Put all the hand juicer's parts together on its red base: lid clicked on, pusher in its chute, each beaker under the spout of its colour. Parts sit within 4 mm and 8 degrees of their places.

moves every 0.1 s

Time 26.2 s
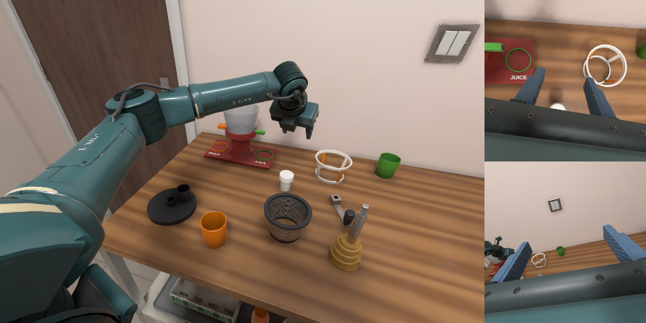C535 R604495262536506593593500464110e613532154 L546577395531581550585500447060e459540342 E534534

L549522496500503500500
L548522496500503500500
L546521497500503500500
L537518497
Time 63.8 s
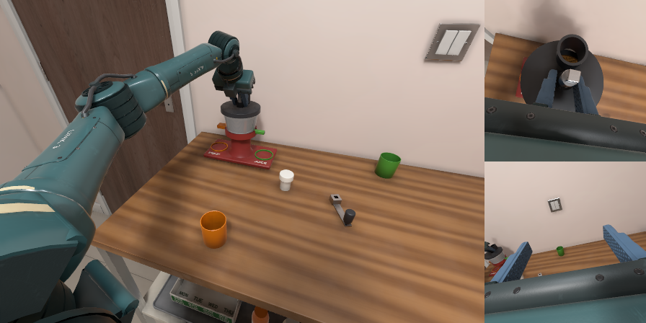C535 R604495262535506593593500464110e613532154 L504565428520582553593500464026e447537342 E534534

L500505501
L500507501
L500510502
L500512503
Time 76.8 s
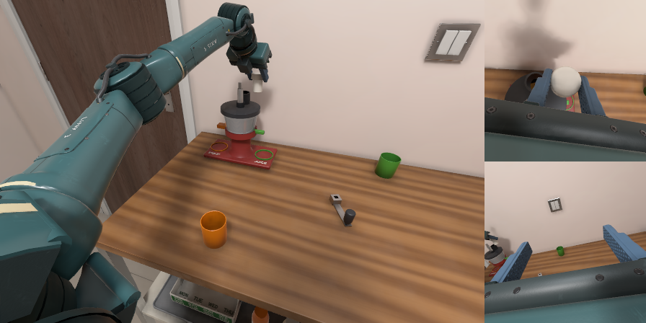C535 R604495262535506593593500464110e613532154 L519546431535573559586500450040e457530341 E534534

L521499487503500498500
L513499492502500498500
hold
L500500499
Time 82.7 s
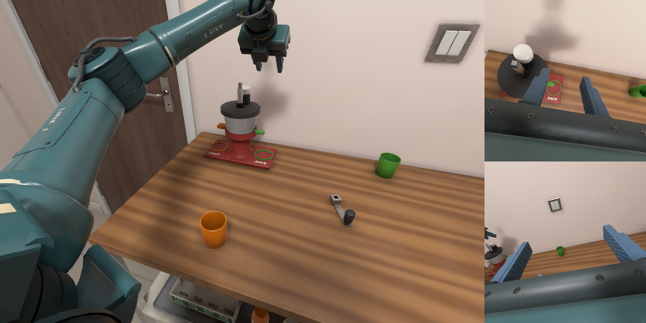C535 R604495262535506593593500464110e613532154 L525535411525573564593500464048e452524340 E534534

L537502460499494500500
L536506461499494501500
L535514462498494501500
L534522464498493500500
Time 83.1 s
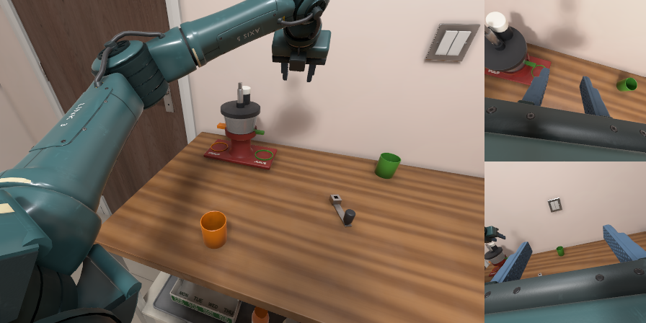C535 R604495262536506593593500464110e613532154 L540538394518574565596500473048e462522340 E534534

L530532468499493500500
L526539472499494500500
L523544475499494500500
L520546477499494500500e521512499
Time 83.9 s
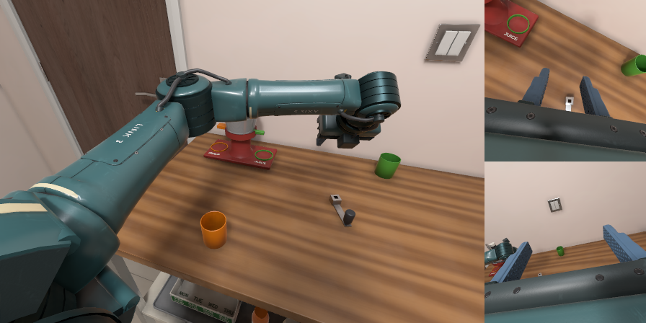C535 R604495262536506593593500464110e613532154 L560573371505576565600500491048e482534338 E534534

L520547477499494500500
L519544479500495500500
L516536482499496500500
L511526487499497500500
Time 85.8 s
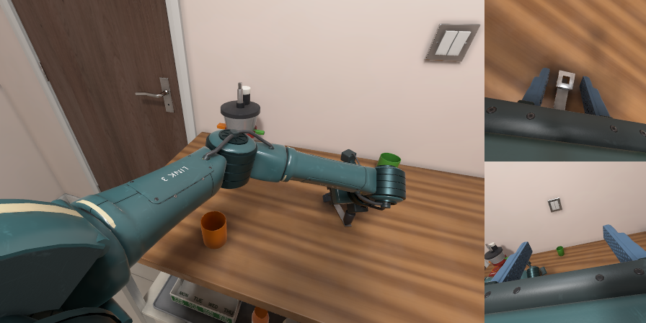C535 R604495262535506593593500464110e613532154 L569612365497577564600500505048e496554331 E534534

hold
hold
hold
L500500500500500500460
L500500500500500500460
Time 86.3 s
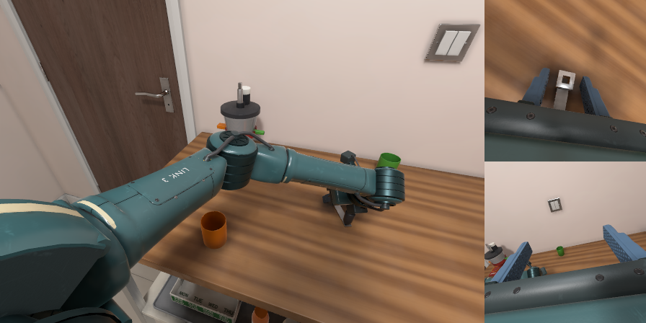C535 R604495262535506593593500464110e613532154 L569613365497577564600500505045e496554331 E534534

L500500500500500500460
L500500500500500500464
hold
hold
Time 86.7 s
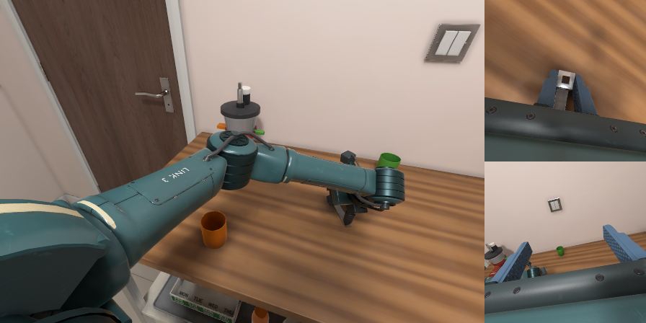C535 R604495262535506593593500464110e613532154 L569613365497577564600500505024e496554331 E534534

L499498500
L498489501
L495478505500501500500
L487471513500502500500
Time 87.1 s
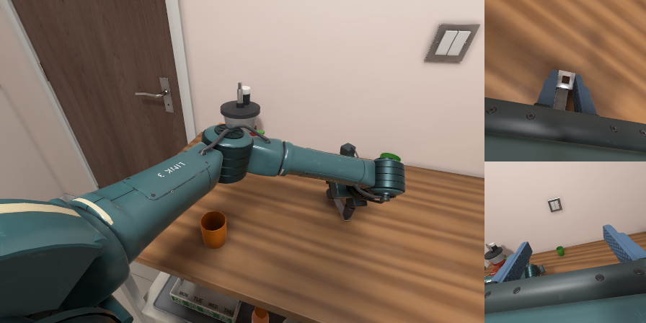C535 R604495262535506593593500464110e613532154 L567606366498577564600500503024e495552332 E534534

L478470520500504500500
L473468526500505500500
L471469528500506500500
L470468529500506500500
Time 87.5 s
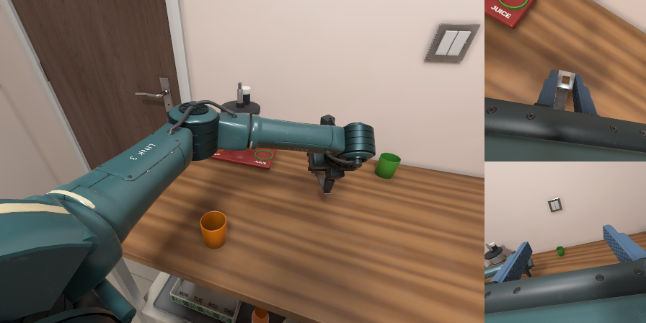C535 R604495262535506593594500465110e613532154 L556593377503577564600499495024e481545339 E534534

L470469528499506500500
L470468528499506500500
L471468528500506500500
L470469528500505500500
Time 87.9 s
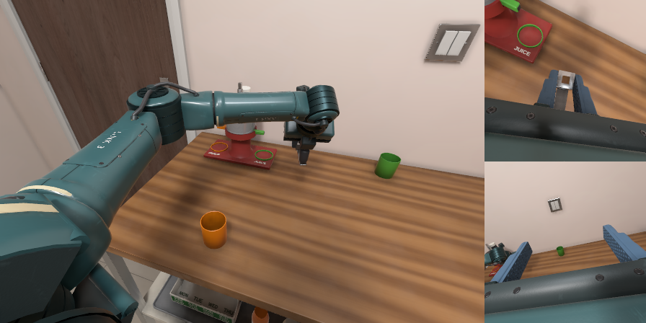C535 R604495262535506593594500465110e613532154 L543580390509577563599499487024e466539342 E534534

L470468528500505500500e469484500
L470469528500506500500
L470468528500506500500
L470469528500506500500
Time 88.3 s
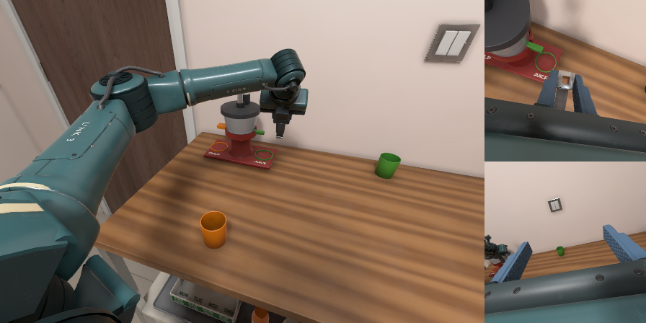C535 R604495262535506593593500465110e613532154 L531566402514577562598499478024e454533342 E534534

L470468528500506500500
L470469528500506500500
L470468528501506500500
L470469527501505500500
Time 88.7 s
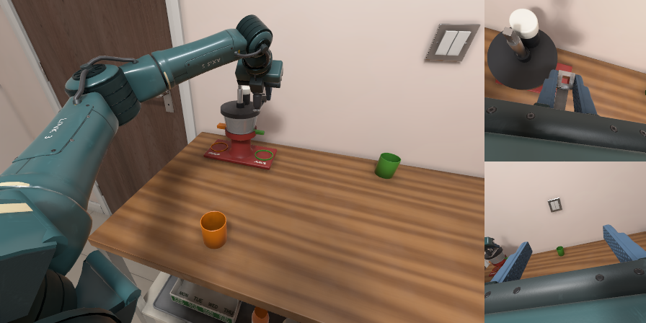C535 R604495262535506593593500464110e613532154 L518553414520577561595499469024e447530341 E534534

L472470526500505500500
L477476521500505500500
L484482515
L491491508
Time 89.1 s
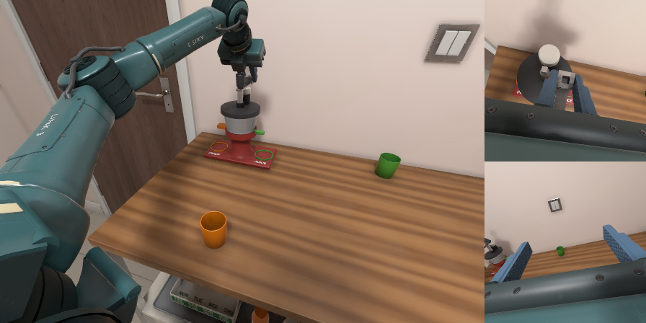C535 R604495262535506593593500464110e613532154 L509543422524577560593499464024e446527340 E534534

L497497502500501500500
L500500500
hold
hold
hold
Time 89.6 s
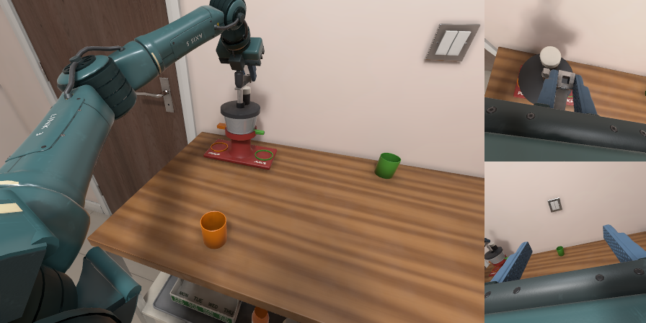C535 R604495262535506593593500464110e613532154 L509543423524577560593499463024e446527340 E534534

L492500508500500501500
L484500515500501501500
L484502514
L489505509
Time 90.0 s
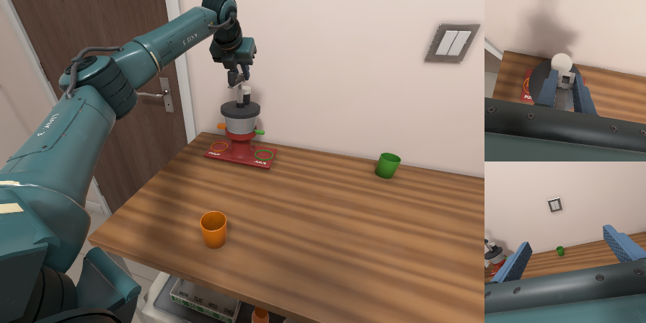C535 R604495262535506593593500464110e613532154 L504544428524577559593500462024e446527340 E534534

L495507505
L499509502
L500510500
L500510499
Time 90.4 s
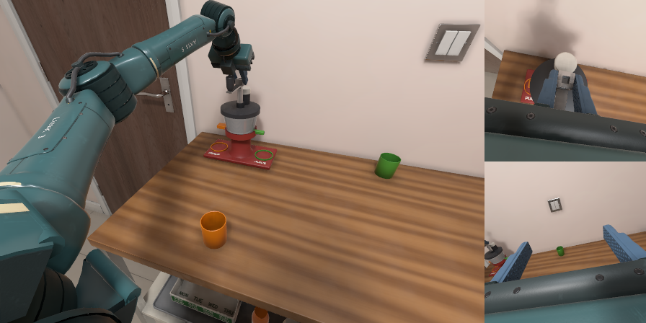C535 R604495262535506593593500464110e613532154 L503548428524577559593500463024e445529340 E534534

L500508500500497500500
L500506500500494500500
L500503500500492501500
L500502500500492501500
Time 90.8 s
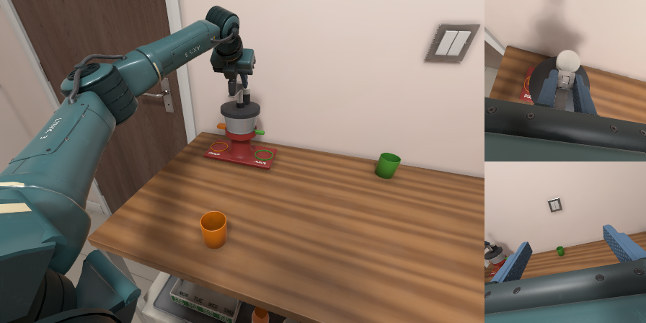C535 R604495262535506593593500464110e613532154 L503550429518577561596501471024e445530341 E534534

L500501500500495500500
hold
hold
hold
L500501500500500500517
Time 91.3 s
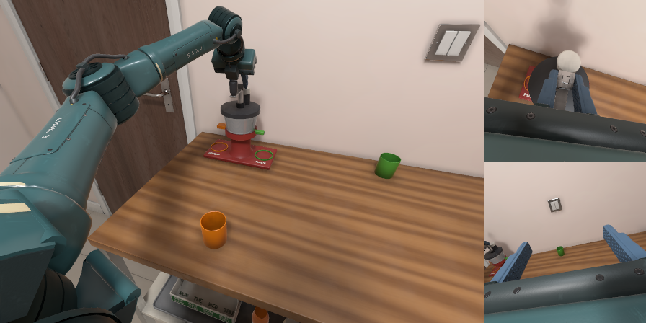C535 R604495262535506593593500464110e613532154 L503550429517577562596500474024e446530341 E534534

hold
hold
hold
L500497499
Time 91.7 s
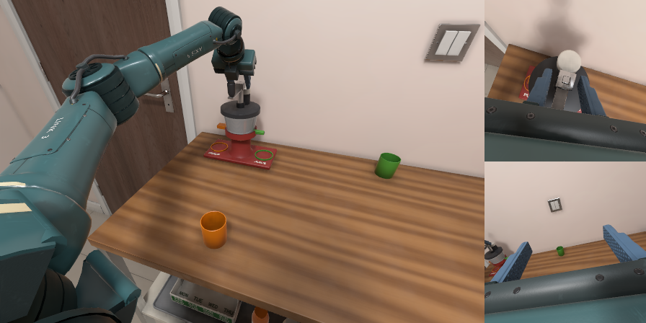C535 R604495262535506593593500464110e613532154 L503551429517577562596500474041e446530341 E534534

L499487496
L498477491500500500540
L496471483500502500540
L495473475500505500540
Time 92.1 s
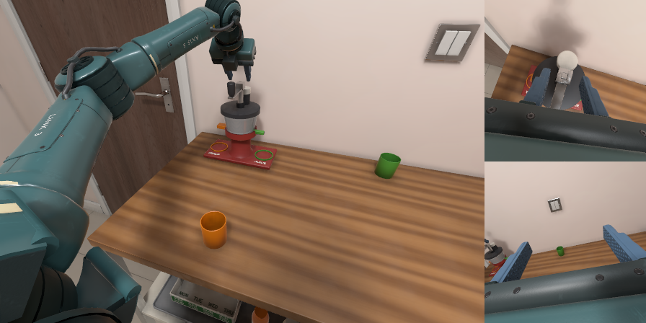C535 R604495262535506593593500464110e613532154 L502542425517577562596500473050e444527340 E534534

L493482463500511500532
L491492452500516499500e452506486
L490498447500519499500e451507483
L491501446500519499500
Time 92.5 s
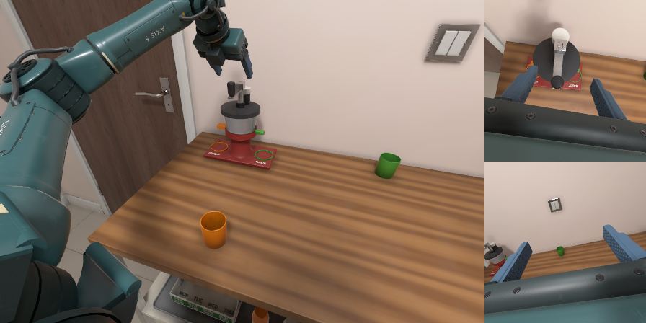C535 R604495262535506593594500465110e613532154 L498537406530576558589500454082e426528335 E534534

L491501445500520499500
L491502445500520499500
L491506447500520499500
L492512450500520499500
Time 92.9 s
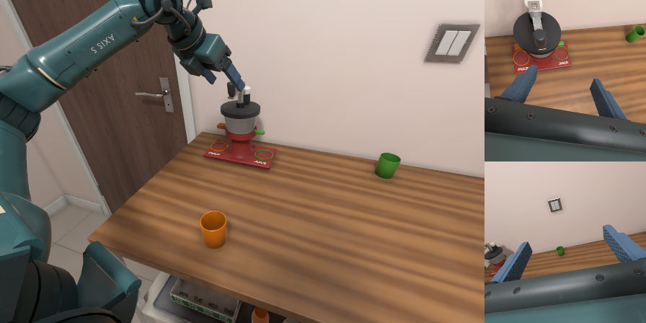C535 R604495262535506593594500465110e613532154 L494538383546574548572500431082e410534326 E534534

L492519454500520499500
L493526458500519499500
L494535461500519499500
L495540464500520499500
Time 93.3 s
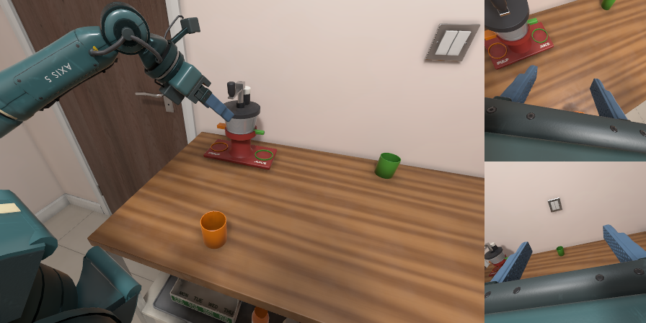C535 R604495262535506593593500465110e613532154 L490549365559573534550500413082e397540315 E534534

L494543466500520499500
L494545468500519499500
L494546468500519499500e485509472
L494546468500519499500e488509475
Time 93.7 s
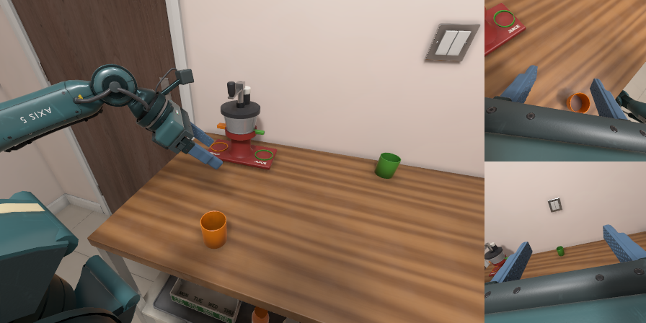C535 R604495262535506593593500464110e613532154 L488568350567572516523500403082e389544302 E534534

L493545467500519498500
L493543468500519499500
L494537473500516500500
L496527481500511499500
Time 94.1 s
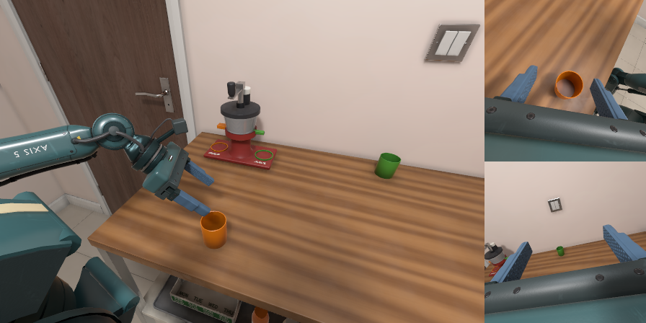C535 R604495262535506593593500464110e613532154 L485586337570571498497500400082e385546294 E534534

L498514490500506499500
hold
hold
L500500500
L500502500
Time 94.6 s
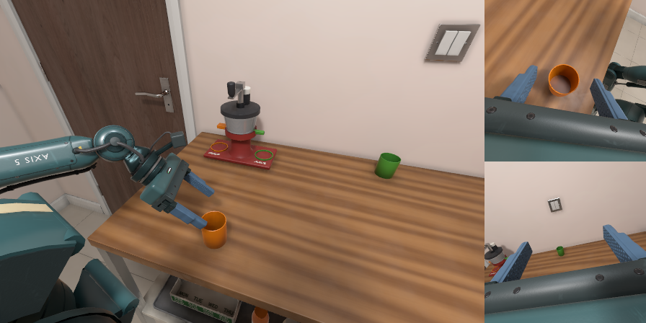C535 R604495262535506593593500464110e613532154 L484589335571570494492500400082e385546293 E534534

L503511499500500501500
L507521498
L508527498
L507528499
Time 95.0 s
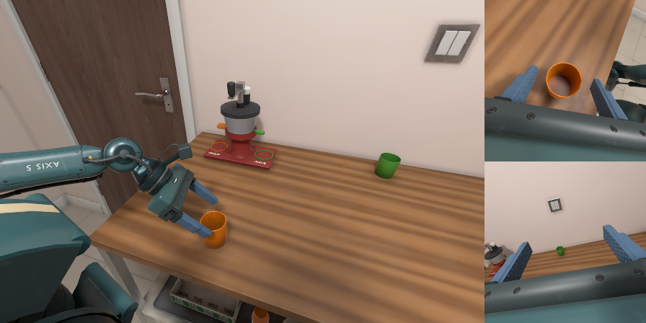C535 R604495262535506593593500464110e613532154 L487597334570571494492500400082e386545297 E534534

L506525499500500501500
L505521499
L503512500
L500504501
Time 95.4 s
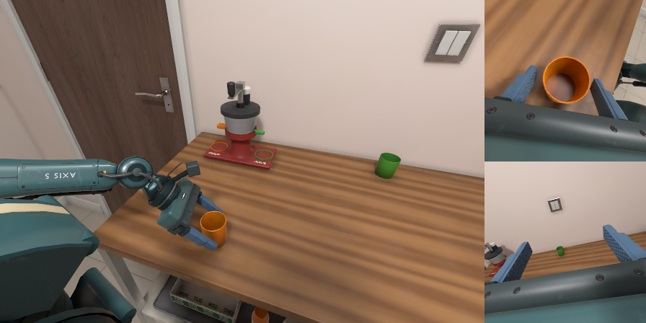C535 R604495262535506593593500464110e613532154 L489605334570571494492500400082e388544301 E534534

hold
hold
L500500500500500500460
L500500500500500500460
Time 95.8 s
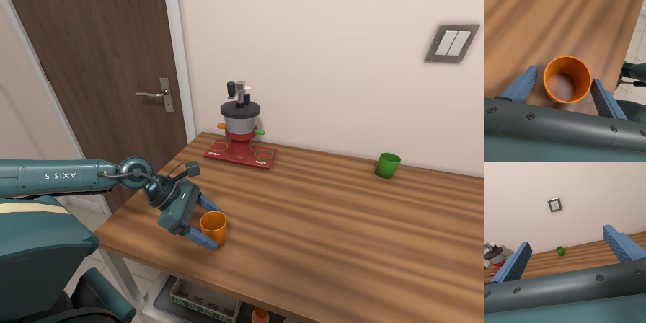C535 R604495262535506593593500464110e613532154 L489606334570571494492500400077e388544301 E534534

L500500500500500500460
L500500500500500500460
L500500500500500500460
L500500500500500500490
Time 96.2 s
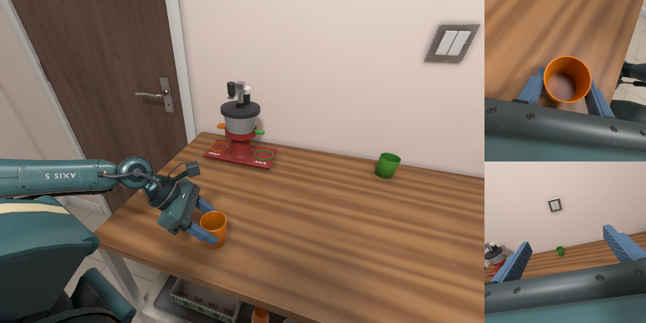C535 R604495262535506593593500464110e613532154 L489606334570571494492500400057e388544301 E534534

L500498500500500500490
L500490504500499500490
L499482511500498500500
L495483526500494500500
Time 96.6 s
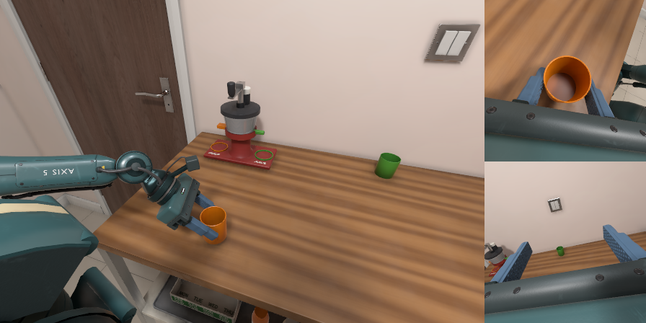C535 R604495262535506593593500464110e613532154 L488602336570571495493500400056e388544300 E534534

L492489542500490499500
L490493550500488499500
L490495552500488500500
L489495554500488501500
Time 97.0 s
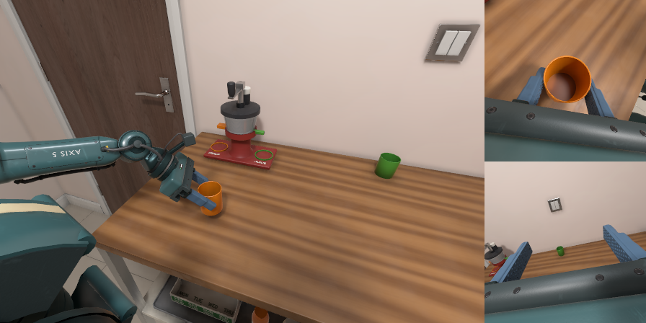C535 R604495262535506593593500464110e613532154 L485598356570571506509499400056e390544305 E534534

L489495554501488500500
L489496553501487500500
L489496552501487500500
L489495553500487500500
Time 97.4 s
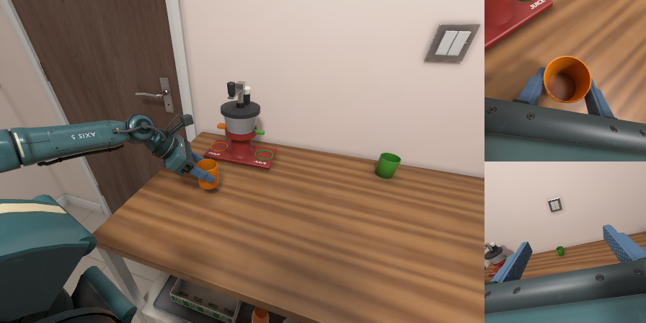C535 R604495262535506593593500464110e613532154 L481596379568571519527500404056e395544312 E534534

L488495553500487500500
L488496553501487501500
Re500500501 L488497553501488501500e521496522
L488500553500488500500
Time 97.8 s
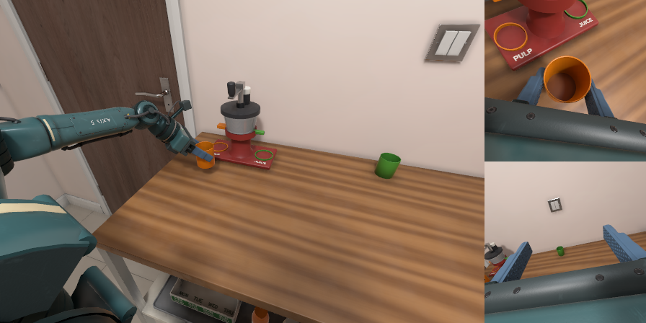C535 R604495262536506593593500464110e613532154 L476595401563571530544499410056e403543321 E534534

L488501554501487500500
L488506552501487501500
L489507550501487501500
L491508540501490501500
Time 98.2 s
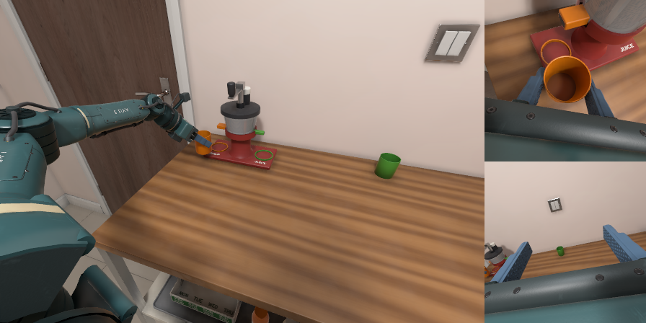C535 R604495262535506593593500464110e613532154 L472596423557571541559499419056e416544331 E534534

L493507529501493500500
L496504515500496500500
hold
hold
